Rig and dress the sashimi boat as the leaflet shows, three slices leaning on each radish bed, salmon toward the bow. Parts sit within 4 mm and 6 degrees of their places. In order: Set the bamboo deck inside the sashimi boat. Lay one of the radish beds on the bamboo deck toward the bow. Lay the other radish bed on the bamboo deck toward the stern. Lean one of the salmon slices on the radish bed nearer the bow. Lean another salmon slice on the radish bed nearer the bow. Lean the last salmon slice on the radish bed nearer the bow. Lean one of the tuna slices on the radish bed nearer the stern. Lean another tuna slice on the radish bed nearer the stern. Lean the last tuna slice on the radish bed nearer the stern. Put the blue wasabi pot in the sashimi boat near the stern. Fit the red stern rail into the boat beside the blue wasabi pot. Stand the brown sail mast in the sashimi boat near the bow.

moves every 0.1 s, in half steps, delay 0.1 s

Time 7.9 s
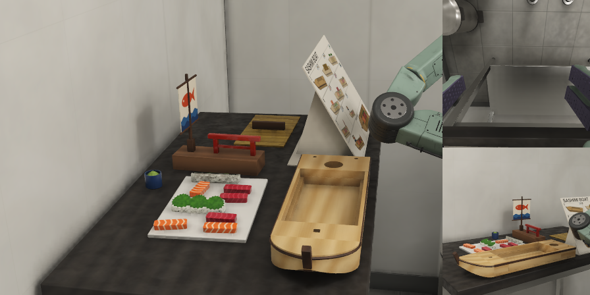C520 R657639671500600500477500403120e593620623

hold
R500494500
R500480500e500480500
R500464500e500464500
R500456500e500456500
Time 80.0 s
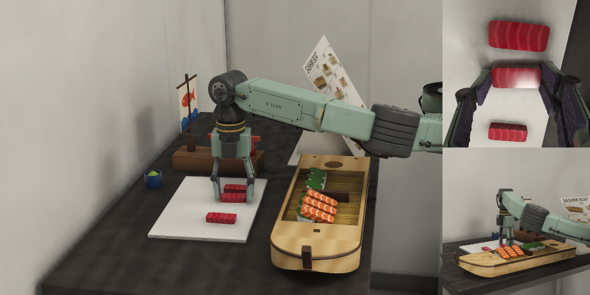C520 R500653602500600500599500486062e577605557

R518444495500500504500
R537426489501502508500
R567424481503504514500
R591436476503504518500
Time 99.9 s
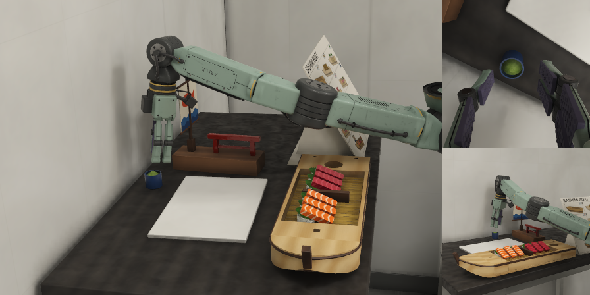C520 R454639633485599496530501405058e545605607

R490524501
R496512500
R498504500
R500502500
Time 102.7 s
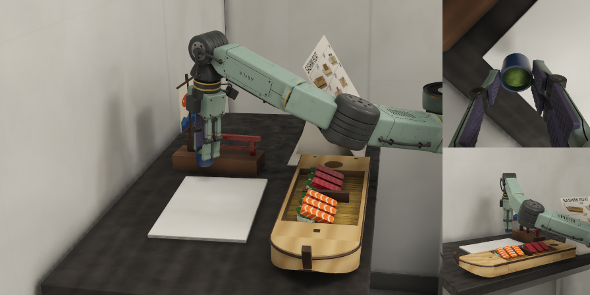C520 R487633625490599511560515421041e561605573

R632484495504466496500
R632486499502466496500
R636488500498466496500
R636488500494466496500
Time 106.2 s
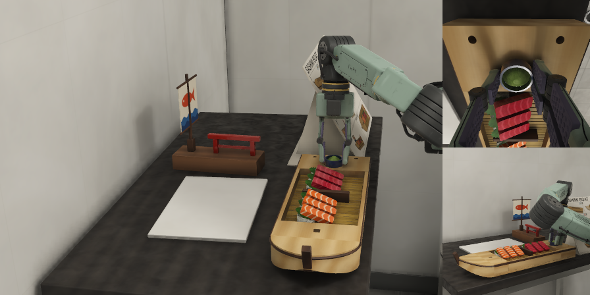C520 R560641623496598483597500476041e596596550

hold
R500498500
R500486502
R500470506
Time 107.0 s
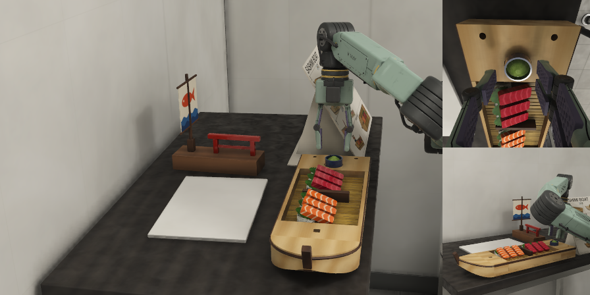C520 R560632624496599485598501478052e595592552

R414454530535450510500e480508505
R392466538535436514500e463512513
R383474550525430510500e451484538
R384480558510426503500e426472563
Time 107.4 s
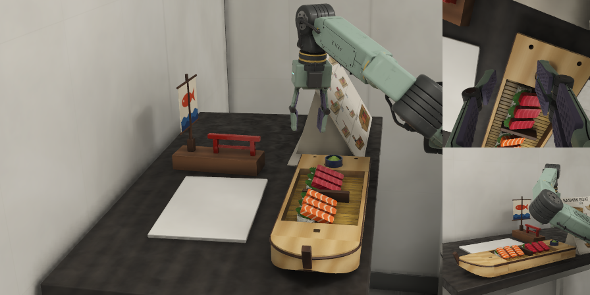C520 R542622630492600506599507514052e591593554

R390486564500428498500e410474583
R392490566496428494500e405480597
R396492563495430492500e417480604
R402494561497434492500e419498604
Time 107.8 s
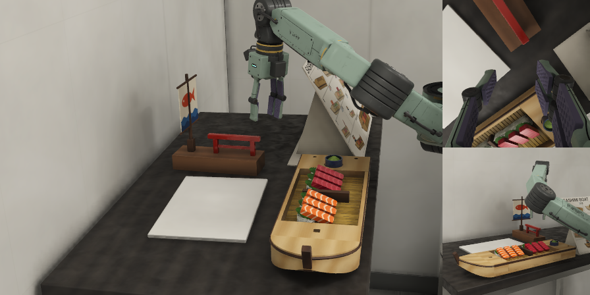C520 R518618644491600503577505563052e572587572

R416494554500444494500e432508595
R427498545500454494500
R440496536500462496500
R452496529500474498500
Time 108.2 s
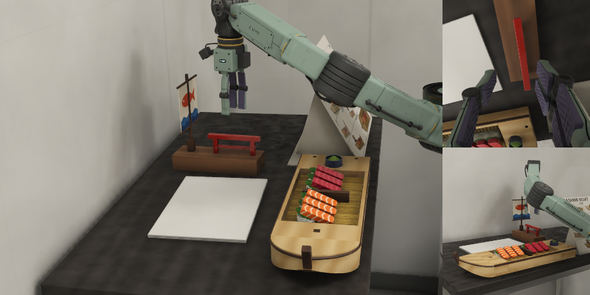C520 R499617655498600500544501590052e558587593

R467498520500484500500
R479500514500492500500
R490500507
hold
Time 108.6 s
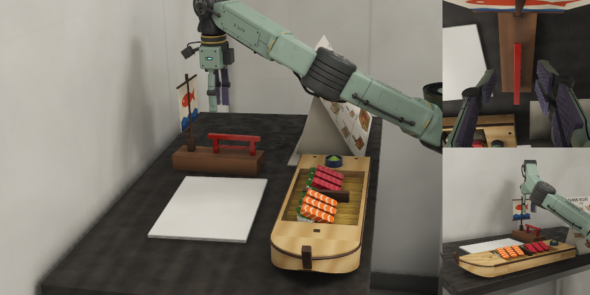C520 R491616660500600500531500595052e554587604

hold
hold
B496500500
B484501500
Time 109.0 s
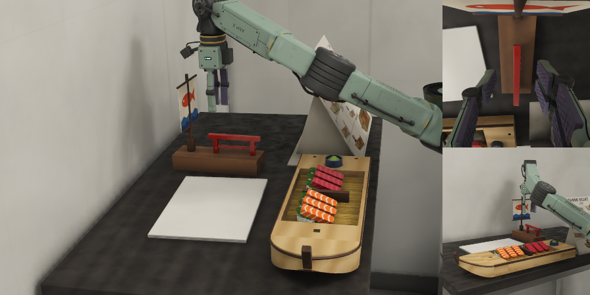C520 R491616661500600500531500595052e554587604

B468501500
R504494498 B456501500
B451502500
B455502500
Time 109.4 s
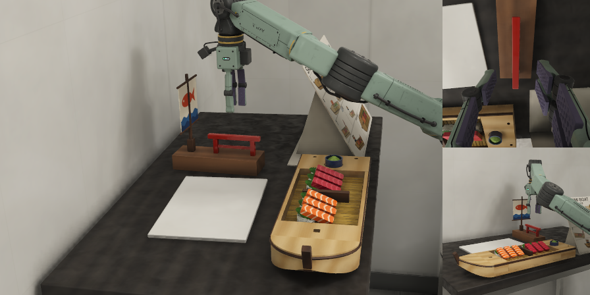C520 R505616657500600500531500595052e565587601

B468501500
B485500500
hold
hold
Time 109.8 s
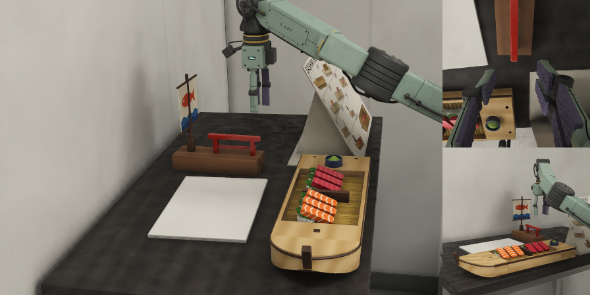C520 R517615654499600500531500595052e579587597

hold
hold
hold
hold
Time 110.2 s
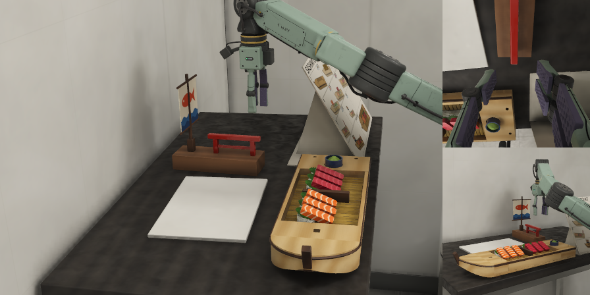C520 R516616654500600500531500595052e579587597

R496488500
R490480503500500500480
R474490508
R457512511
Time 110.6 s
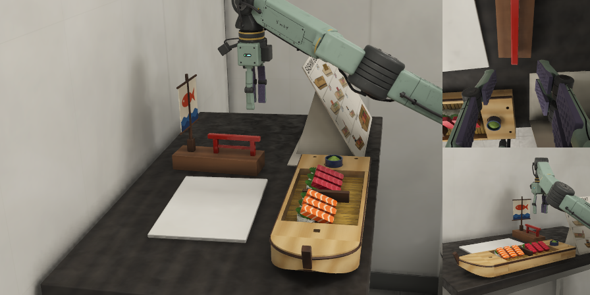C520 R514613654500600500531500595051e578586599

R445538514
R445558514
R461562511
R478554506
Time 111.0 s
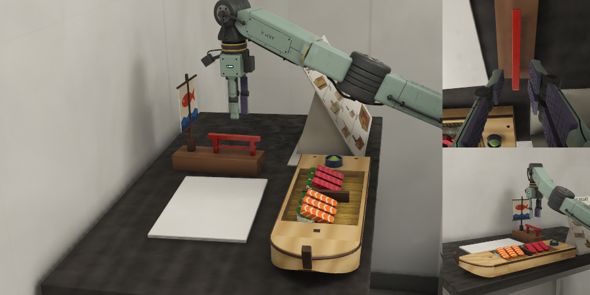C520 R503622657501600500531500595032e574591609

R490538503
R496524500
R500512500
hold
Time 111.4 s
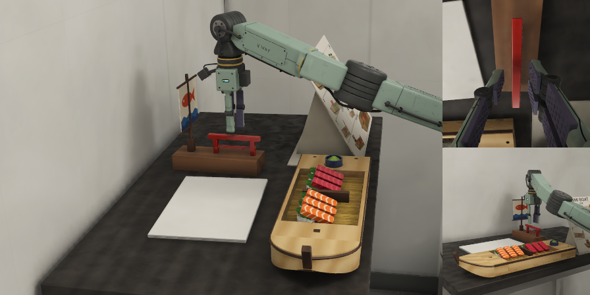C520 R501630657500600500531500595032e572596608

hold
hold
R498512502
R498526502
R500530500
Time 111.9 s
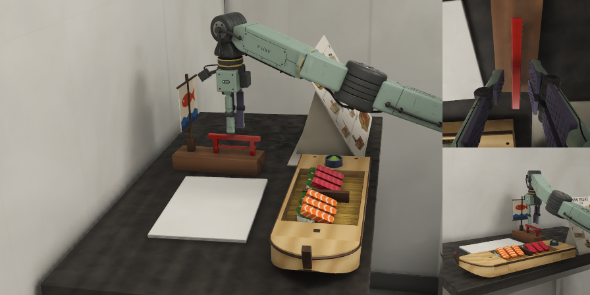C520 R501631658500600500531500595032e572596608

R500526500
R500516500
R500510500500500500468
hold
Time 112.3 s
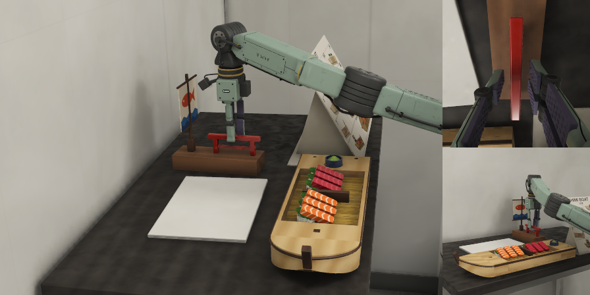C520 R501636658500600500531500595032e571598606

hold
hold
hold
hold
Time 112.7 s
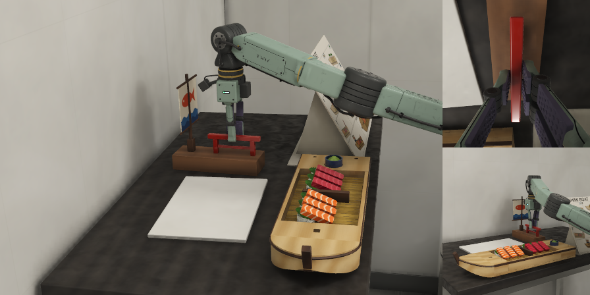C520 R501637658500600500531500595014e571599605

hold
hold
R500498500
R500484500
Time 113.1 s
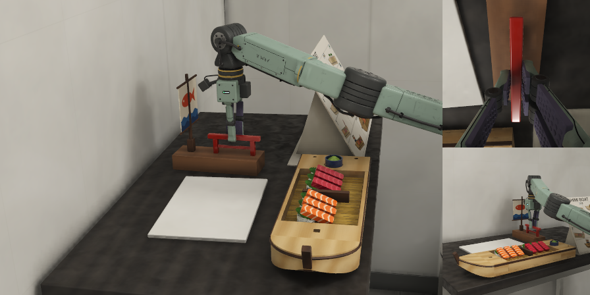C520 R501637658500600500531500595013e571599605

R500468500
R502444500
R508430495
R531434484500502498500
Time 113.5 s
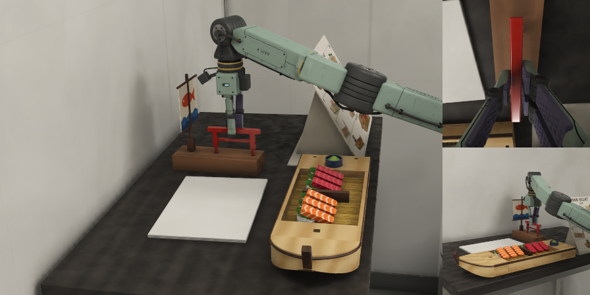C520 R501630658500600500531500595013e572596608

R556452470502502498500
R581474456
R605490447504500496500
R614498446
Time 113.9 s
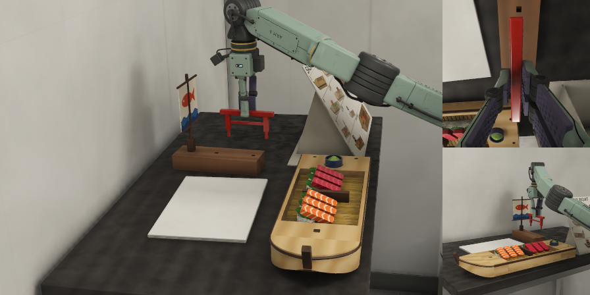C520 R513619652500600501532499595013e578589597

R621500447502498496500
R623498451500494496500
R623498457498492496500
R614502466498494498500
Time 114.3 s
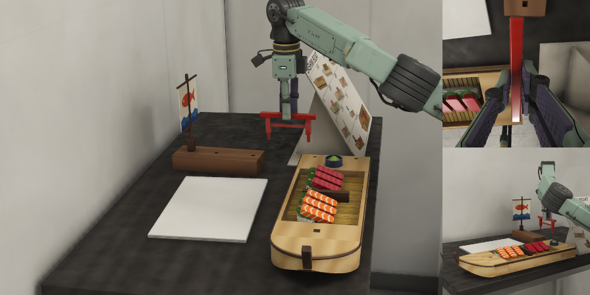C520 R538619640500600502530498595013e592586572

R602510471498494500500
R577524479498494500500
R547536487
R524538494500498498500
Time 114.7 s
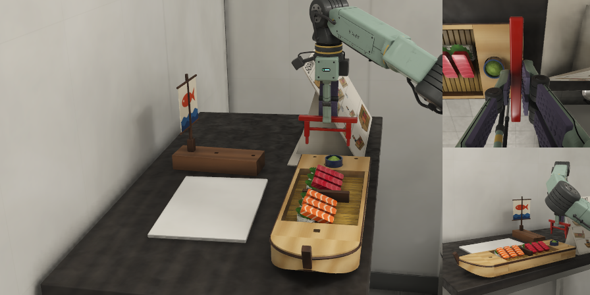C520 R560621634499600500525500597013e605585560

R510526497500498498500
R502512500
hold
hold
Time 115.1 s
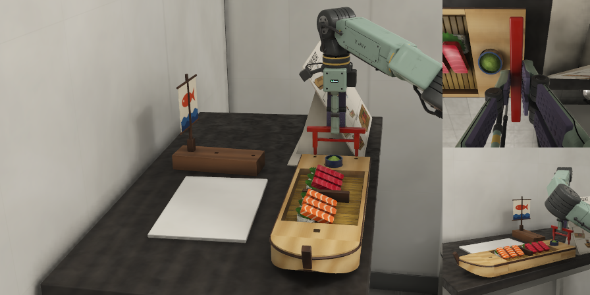C520 R563627633500600500524500597013e607587557

hold
R500502500
R500504500
R500508500
R500510500
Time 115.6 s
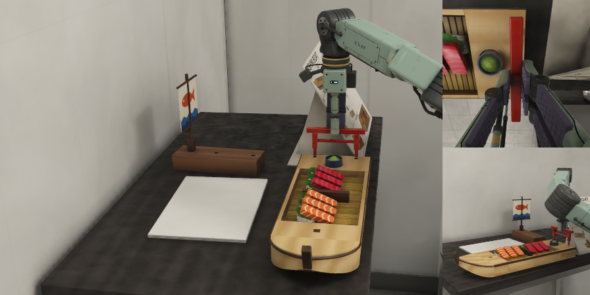C520 R563627633500600500524500597013e606587557

R500510500
R500510500
R500510500
R500510500
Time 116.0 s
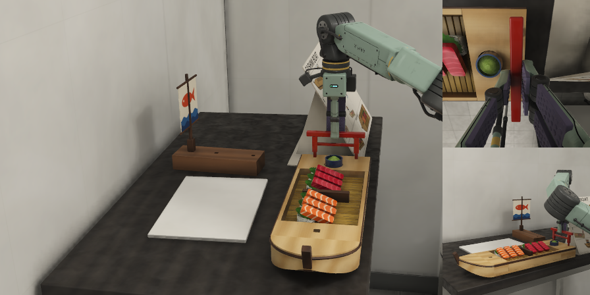C520 R563630633500600500524500597013e606588556

R500510500
R500510500
R500510500
R500510498
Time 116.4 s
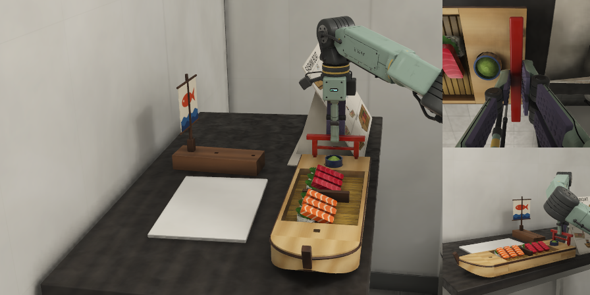C520 R563632633500600500524500597013e606589556

R500508498
R500504500
hold
hold
R500502500500500500515
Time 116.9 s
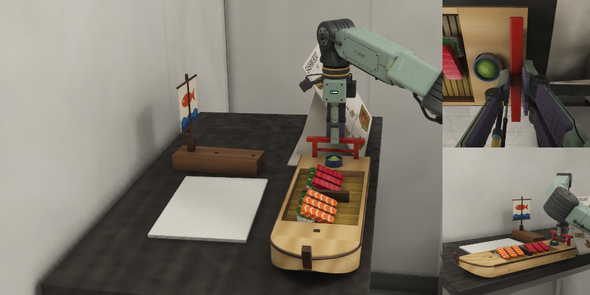C520 R563633633500600500524500597013e606589556

hold
hold
hold
hold
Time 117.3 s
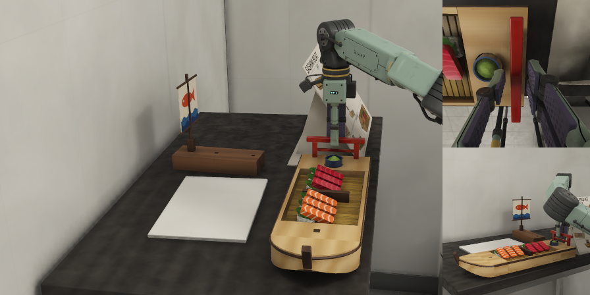C520 R563633633500600500524500597028e606590556

hold
R500492500
R500478500
R496460502500502502500
R490444503500502504500
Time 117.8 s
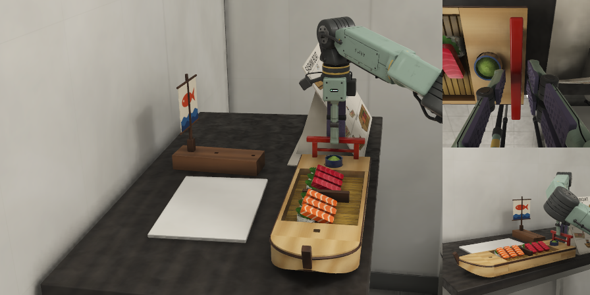C520 R563631633500600500524500597028e606589556

R470446508505506512504
R439466516508510524500e481510509
R408488527510514533500e454546505
R388506534513518537500e450558504
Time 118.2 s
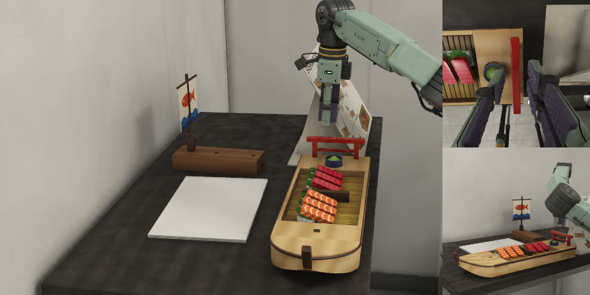C520 R555621635490599504529499596032e605587558

R379518541515516539500e458548507
R379522543513512537500e463538513
R383520546510508533500
R379522551510504533500
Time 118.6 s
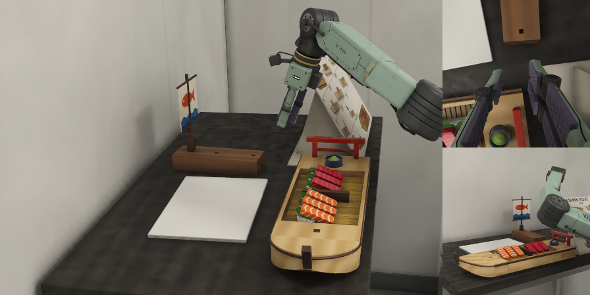C520 R530623643466593515539500592032e595597561

R383522550512498531500
R385520552512490531500
R391522550512488529500
R403526545510490523500
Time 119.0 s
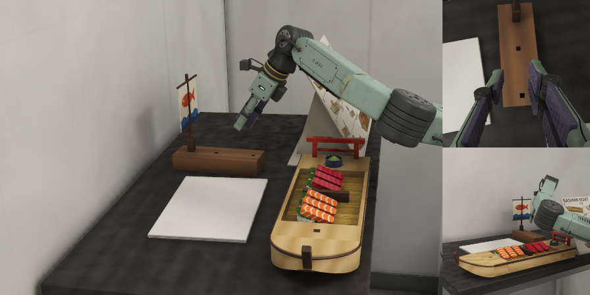C520 R505628654446582521538501593032e585602568

R416530536507490518500
R438530526505494512500
R457526517
R473522510
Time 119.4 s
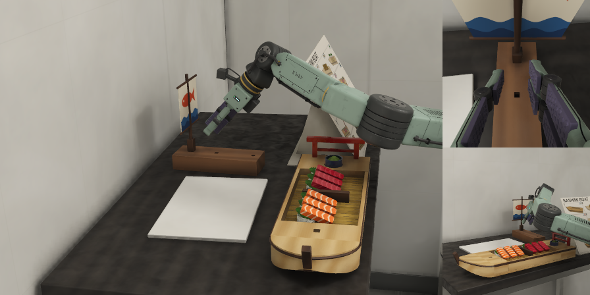C520 R487633662435573521531500595032e578607577

R486514505
R494506502
hold
hold
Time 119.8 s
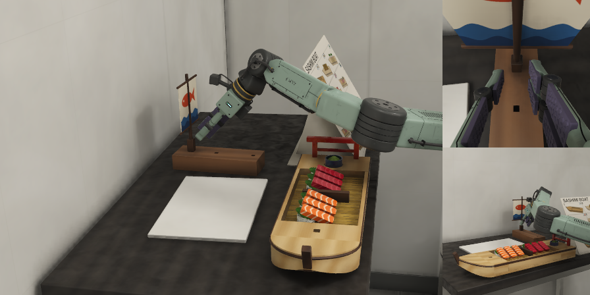C520 R483636664434572522531500595032e576609579

R492498503500500502500
R486500505
R484506507
R484512507
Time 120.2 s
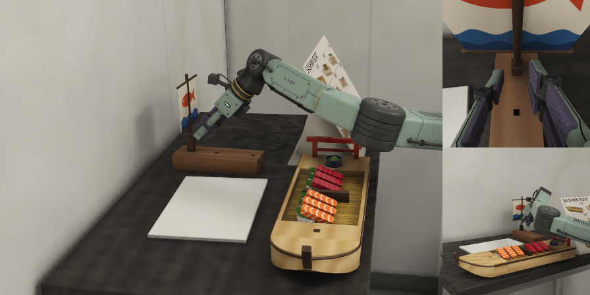C520 R481636664434572522531500595032e576609580

R480520505
R478524508
R480524507
R484518505
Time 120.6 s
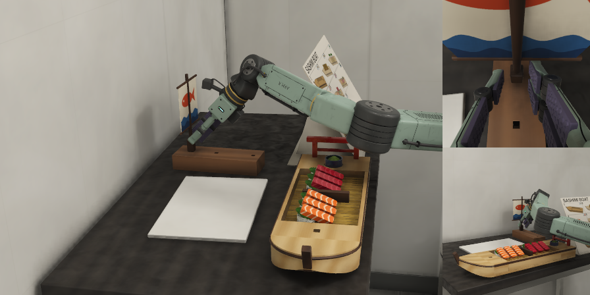C520 R477640666434572522531500595032e574612583

R490510501
R496504502502500500476
hold
hold
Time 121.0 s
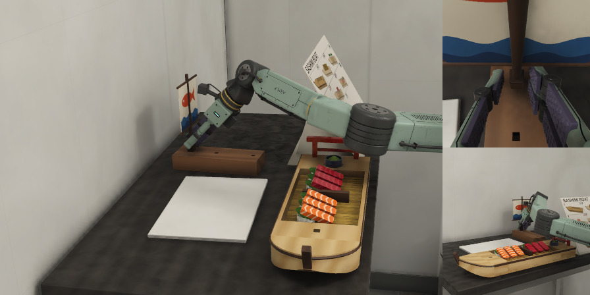C520 R475643666434572522531500595032e573613585

R500500500
hold
hold
hold
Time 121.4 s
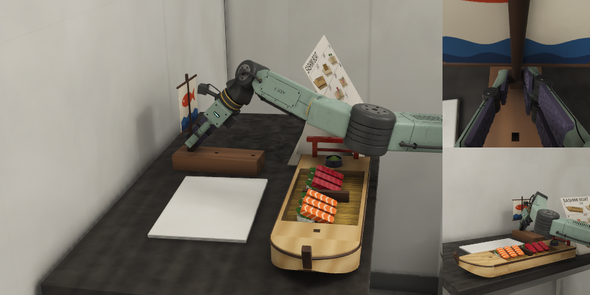C520 R475643667434572522531499595018e573613585

hold
R500498500
R500486500
R500470500
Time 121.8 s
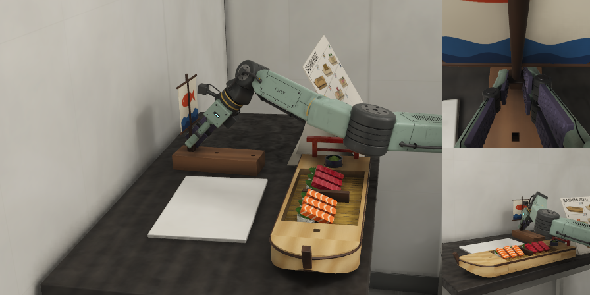C520 R475643666434572522531499595017e573613585

R500448500
R502432496
R511428479
R521428454
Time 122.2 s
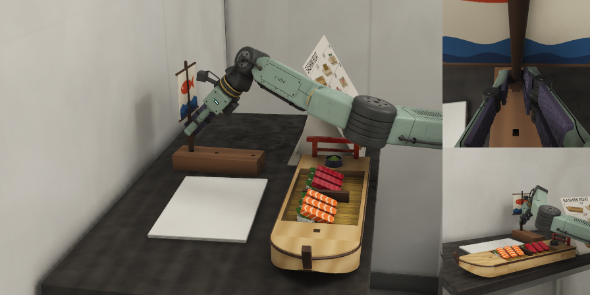C520 R475633666434572522531499595017e573609586

R537442425500498500500
R549456402
R555470392
R555480392
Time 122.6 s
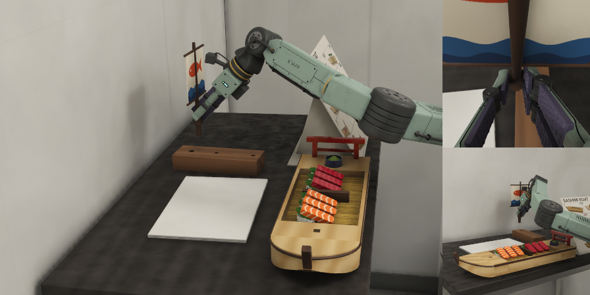C520 R482619651433571521530500595017e581603574

R554486390500498498500
R554490390e567516425
R556494386500498498500e571522427
R556496386500498498500e577524430
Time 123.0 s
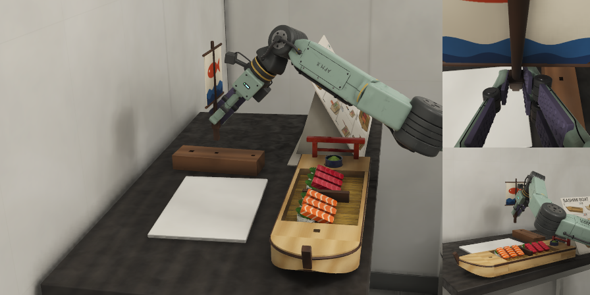C520 R494616627433571521529500596017e596605556

R558498386e580526436
R556500390500498498500
R556502386
R556504388500498500500
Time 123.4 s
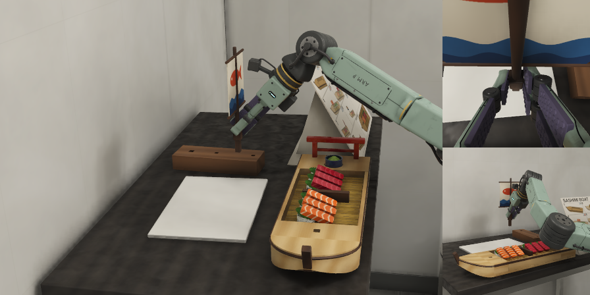C520 R507615603433572520528500596017e613610542

R556506386500498500500
R554508388500498498500
R554510388
R554512390500498500500
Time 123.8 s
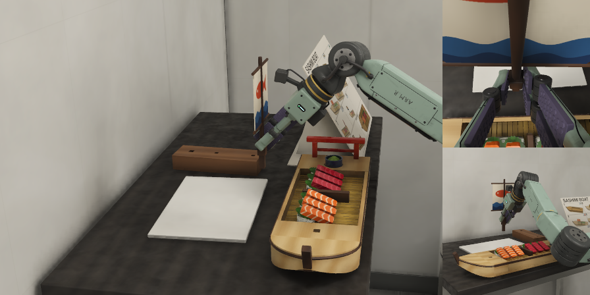C520 R519616578433572519527500596017e631618533

R556516388498496500500
R555520392
R549526402500498498500
R542534415
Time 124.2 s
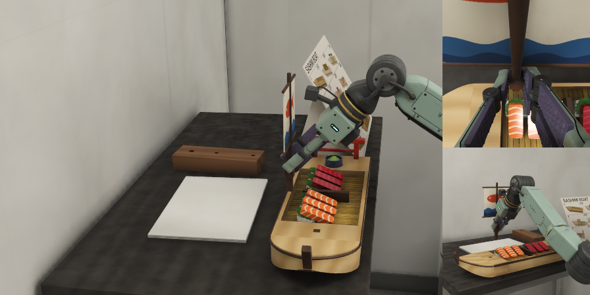C520 R531619554432571517525500597017e646626530

R532540438
R523542456
R510534477
R503522492
